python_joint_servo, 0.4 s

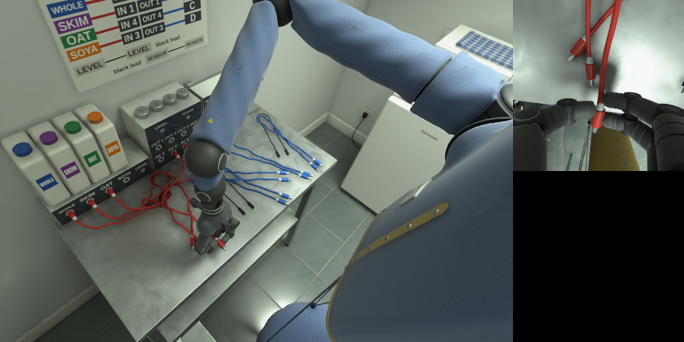R joints 96 8 -119 117 -60 -2 -71, 507 90 55, -10 2 -99, -6 -100 -1, 7, tips 0 -15 158, 15 14 160, -15 15 160. Torso joints 805. Base. Camera 244 391 898, 31 -55 -77, -80 -59 10
arm.servo_j([1.684, 0.136, -2.075, 2.047, -1.042, -0.028, -1.232])
arm.gripper.move(0.007)
arm.move_thumb(0.000, -0.015, 0.158)
arm.move_index(0.015, 0.014, 0.160)
arm.move_middle(-0.015, 0.015, 0.160)
torso.move(0.805)
base.move(0.000, 0.000, 0.000)

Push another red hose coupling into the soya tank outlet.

arm.servo_j([1.670, 0.110, -2.073, 2.104, -1.056, -0.084, -1.164])
arm.gripper.move(0.000)
arm.move_thumb(0.000, -0.002, 0.151)
arm.move_index(0.015, 0.003, 0.154)
arm.move_middle(-0.015, 0.003, 0.154)
torso.move(0.806)
